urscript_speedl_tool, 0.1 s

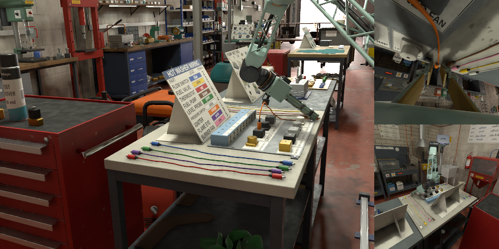R 523 428 1568, 79 61 5, -7 0 100, 26. Base. Camera 1315, -1 28 96, 100 3 0

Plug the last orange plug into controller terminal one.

speedl(in_tool([0.000, 0.000, 0.000, 0.00, 0.00, 0.00]), a=5)
rq_move(232)
set_base([0.000, 0.000, 0.00])
